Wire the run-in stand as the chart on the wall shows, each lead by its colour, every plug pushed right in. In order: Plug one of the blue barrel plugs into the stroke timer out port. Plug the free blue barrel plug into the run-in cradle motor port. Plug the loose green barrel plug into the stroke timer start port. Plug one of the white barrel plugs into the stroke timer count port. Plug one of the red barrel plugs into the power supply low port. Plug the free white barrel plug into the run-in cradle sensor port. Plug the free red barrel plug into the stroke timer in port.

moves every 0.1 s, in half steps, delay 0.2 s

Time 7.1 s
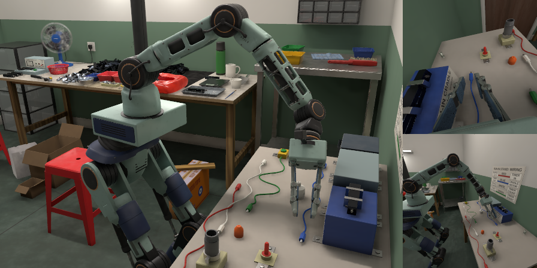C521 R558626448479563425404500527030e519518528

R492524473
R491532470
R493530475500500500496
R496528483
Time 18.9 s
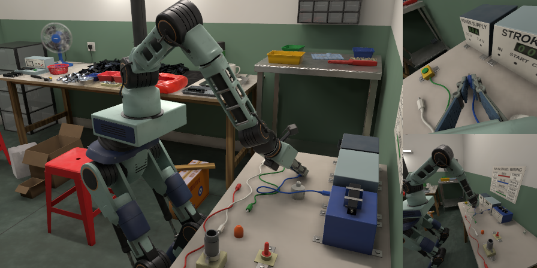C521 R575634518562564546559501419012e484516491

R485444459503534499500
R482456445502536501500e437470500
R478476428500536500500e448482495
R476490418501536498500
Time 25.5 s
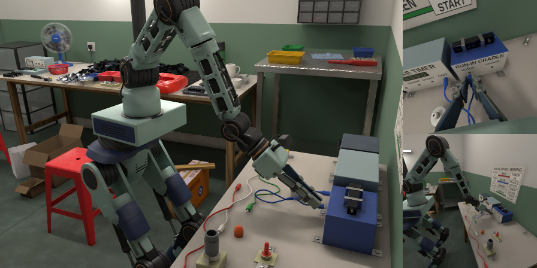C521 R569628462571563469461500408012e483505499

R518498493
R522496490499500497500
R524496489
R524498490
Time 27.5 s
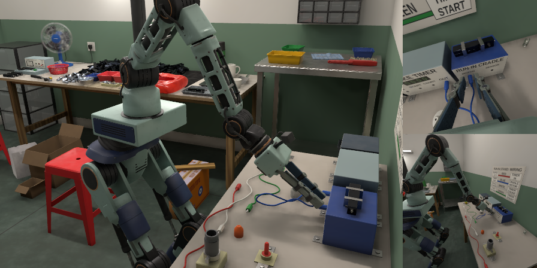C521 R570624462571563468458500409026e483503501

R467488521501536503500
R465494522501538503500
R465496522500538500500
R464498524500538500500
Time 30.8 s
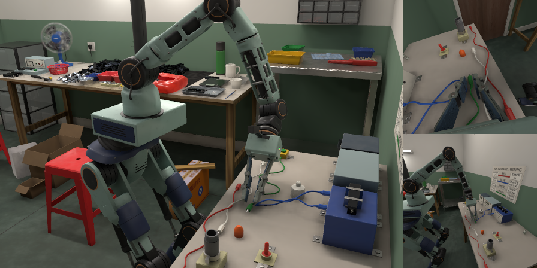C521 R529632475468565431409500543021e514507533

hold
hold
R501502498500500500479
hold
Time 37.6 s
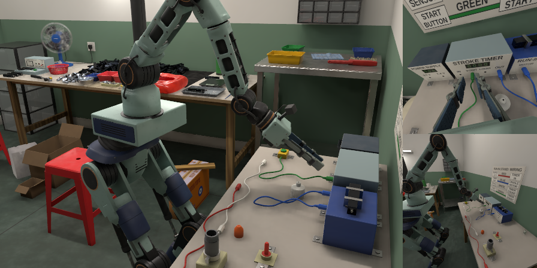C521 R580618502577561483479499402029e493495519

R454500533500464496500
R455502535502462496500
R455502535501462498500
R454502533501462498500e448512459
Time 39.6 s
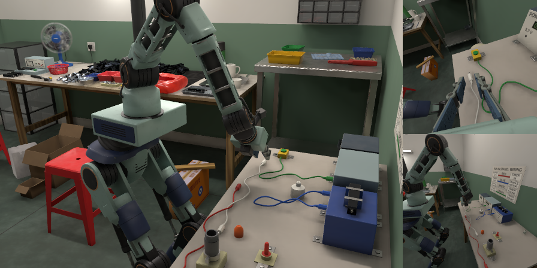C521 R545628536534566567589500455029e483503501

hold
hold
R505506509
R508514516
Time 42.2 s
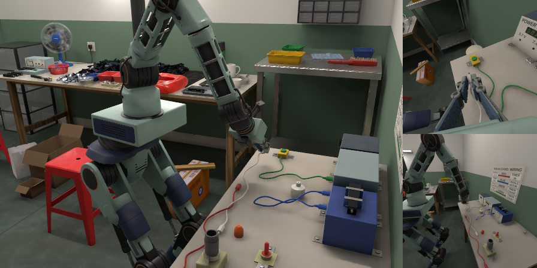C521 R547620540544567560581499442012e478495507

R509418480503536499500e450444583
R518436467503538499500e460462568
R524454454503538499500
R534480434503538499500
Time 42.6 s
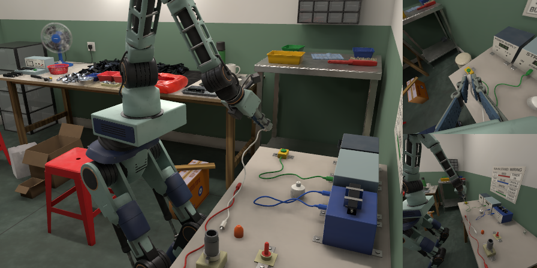C521 R548600537559566546562499421012e465479525

R540500419501538498500
R546512411501538498500
R547516409500538500500
R547518409498540499500
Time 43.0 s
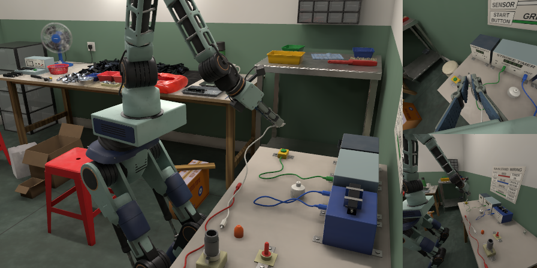C521 R555595524570566528537500407012e462477529

R548518412498540499500
R545528424500538500500
R542544437500538500500
R539564454498538499500
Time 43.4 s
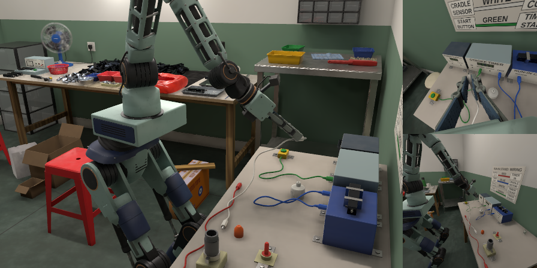C521 R566598504575566507508501400012e467482521

R536578467498538499500
R532586481498538499500
R526586489498536499500
R518572494497528501500
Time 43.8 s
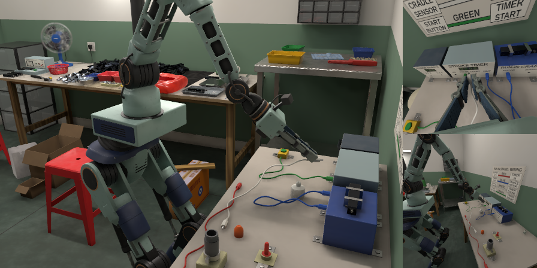C521 R575611493575565486481501402012e483489519

R512552498497520501500
R506526502
R501508503
hold
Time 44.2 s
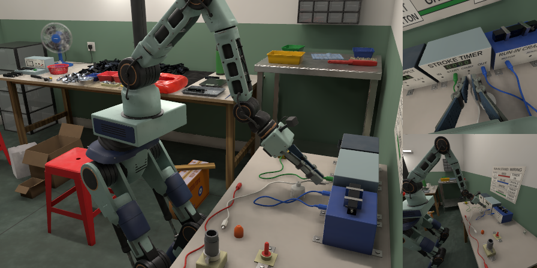C521 R579627490570565470460500408012e502499524

hold
R506498496502502501500
R511496494501504503500
R513498495
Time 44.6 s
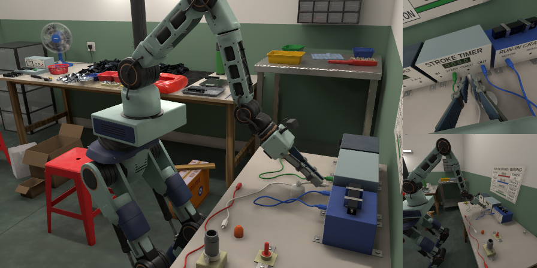C521 R579628491570565469459500409012e503500525

R512500497
R511500494
R511498494499500497500
R514498493
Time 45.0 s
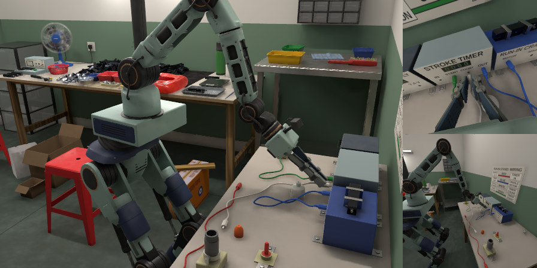C521 R581627489568566468458500409012e504500526

R519496491
R522496490
R524496489498502495500
R524496489
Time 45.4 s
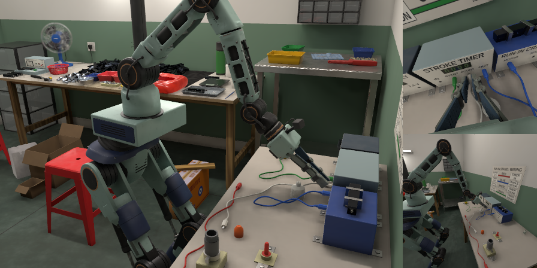C521 R583627489568566468458500409012e504501525

R516494492
R511496494499500497500
R503498497
R500498500499500497500
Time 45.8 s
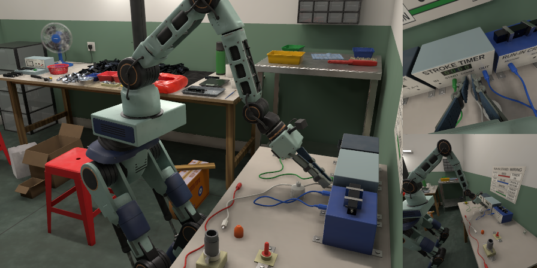C521 R584628488568566468457500410012e505501526

R496500500
hold
hold
R498500499499500502512
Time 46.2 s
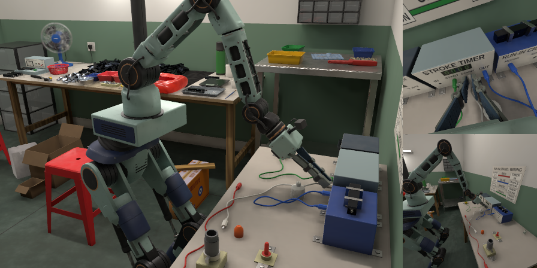C521 R584628488568566468457500410012e505501526

R501500498
hold
R500496500
R491484505500498500500
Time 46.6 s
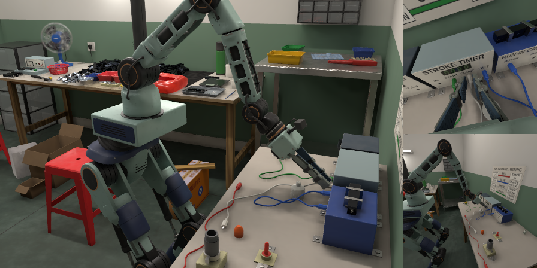C521 R584628488568566468457500410023e505501526

R482470507500494500505
R468466508500484500500
R458470508500472500500
R448480504502464501500
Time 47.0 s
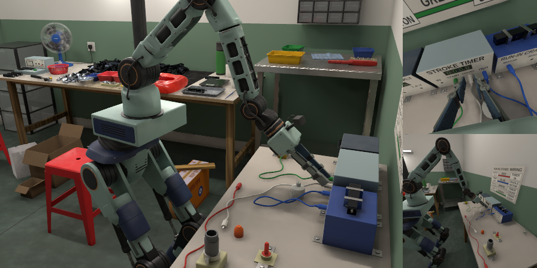C521 R582624489569566469459500409029e501498526

R443490502502462501500
R440496499500462500500
R440498499500462500500
R441498497500462500500e431506447
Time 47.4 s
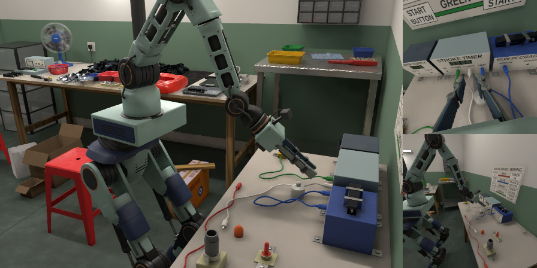C521 R571619490574566486482500402029e486493515

R439500496500462500500e442508458
R436502497502460501500e453510467
R438504498502460501500
R436504497500462500500
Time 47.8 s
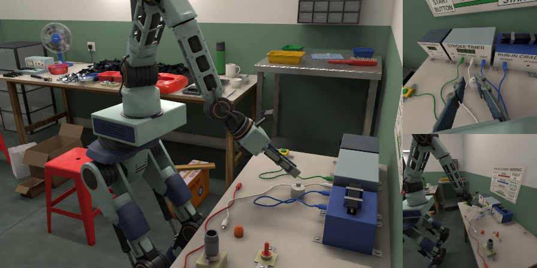C521 R558618491575566507510499401029e471494504

R440504499500462500500
R440504499502462501500
R440504499501462503500
R441504501499462502500
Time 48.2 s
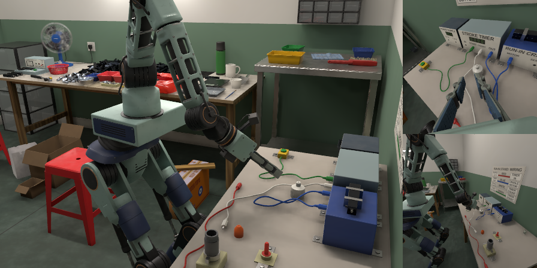C521 R544619490570566528538499408029e466496500

R443506502499462502500
R447508502502462501500
R453510504502462501500
R458514506499462502500
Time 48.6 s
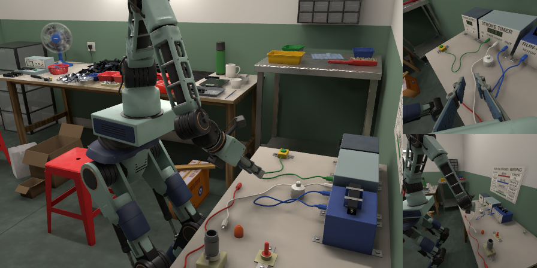C521 R531619491558567547563500422029e466498497

R466518509499462502500
R476524511500464500500
R486526513500468500500e517530481
R494524515500474500500
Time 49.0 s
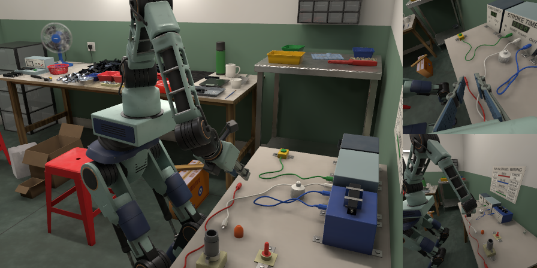C521 R522622492542567562583500444029e468504493

R502520512500484500500
R503512508500492500500
hold
hold
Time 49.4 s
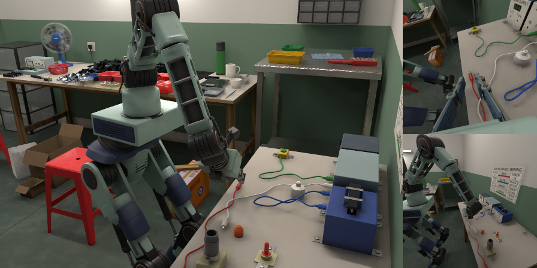C521 R520627495529566569592500460029e472510490

R505508509499498502500
R511518520
R512524523
R508526516498500499497
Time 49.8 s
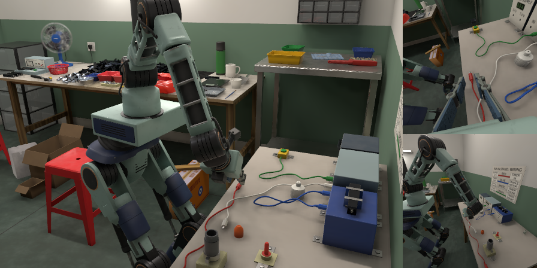C521 R520628496528566569593500462029e473510490

R506524511
R504518506
R501510503
hold
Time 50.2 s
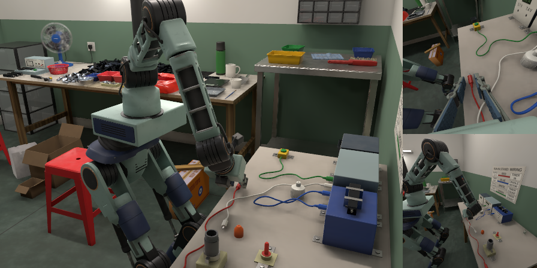C521 R522634500528567569593500463026e476513489

hold
R500500500500500500474
hold
hold
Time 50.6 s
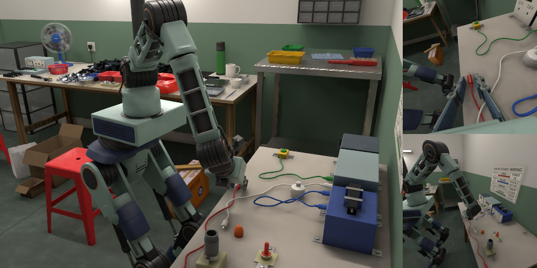C521 R522635500528567569593500463025e476513489

hold
hold
hold
hold
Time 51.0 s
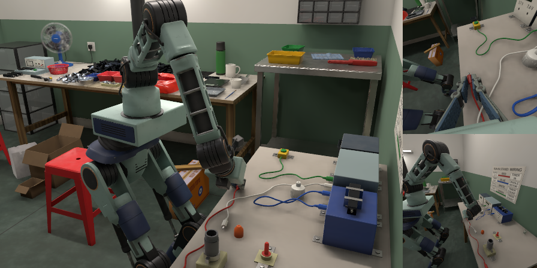C521 R522635500528567569593500463012e476513489

hold
R502484490
R507464479500504500500
R515444469500508500500
R527430466500512500500e484468517
R549430477501520498500
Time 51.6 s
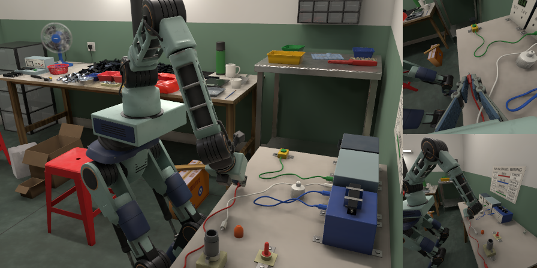C521 R523630497529567568592500460012e475511490

R571440495501528498500
R587466521503530499500
R591490541503532499500
R589504553501534498500
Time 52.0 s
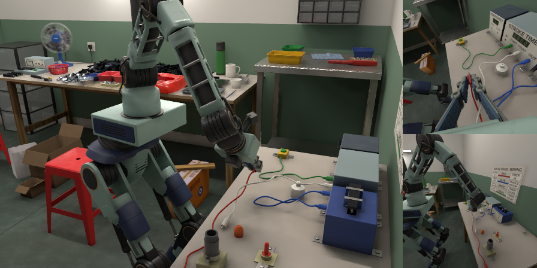C521 R536616493540567562584500446012e473503495

R582508558498536499500
R575508560498538499500e505480524
R567508558500538500500
R559508555501538498500
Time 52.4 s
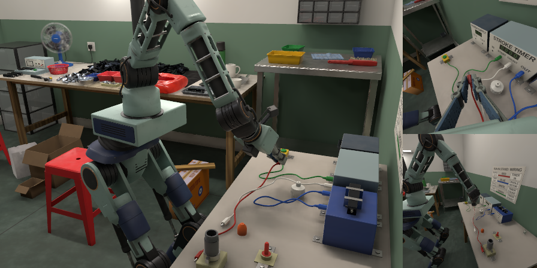C521 R555617505555567550567500426012e478499502

R555508556501536498500
R547506554500534500500
R538506553499532502500e519494521
R537508550502530501500e548488551
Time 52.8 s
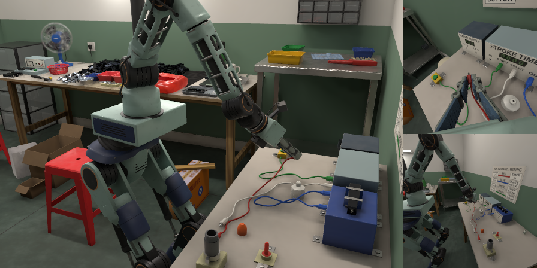C521 R569618517567566533544500410012e478496505

R541510552502532501500e570484582
R545508547500534500500e573486594
R545508543498536499500e570492597
R546512541499538502500
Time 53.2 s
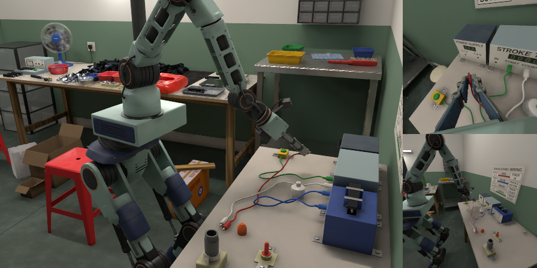C521 R578620528573567517522501402012e488494515

R548516540499538502500
R548514535498538499500
R548516531500538500500
R547518527500536500500
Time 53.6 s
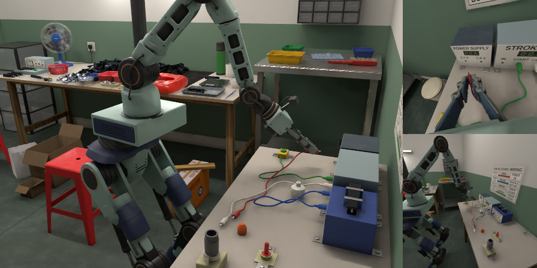C521 R588623536574567496494500400012e502494535

R547520522500536500500
R540518519500532500500
R529514512500522500500
R519508506500514500500
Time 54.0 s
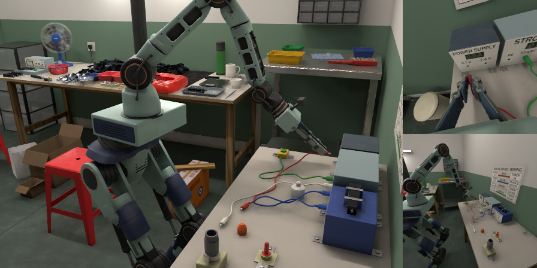C521 R598627541570567476468500405012e512499556

hold
R502500501
hold
hold
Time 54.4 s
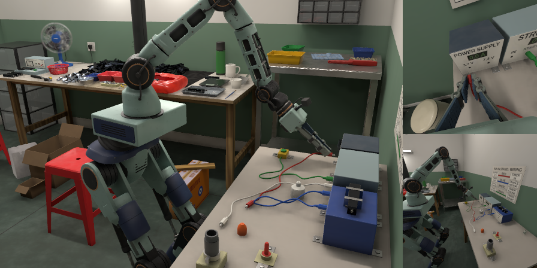C521 R602628542568567470460500409012e515503565

R508500490499502497500
R514502482498504495500
R515502485499504497500
R512500492
R509498495
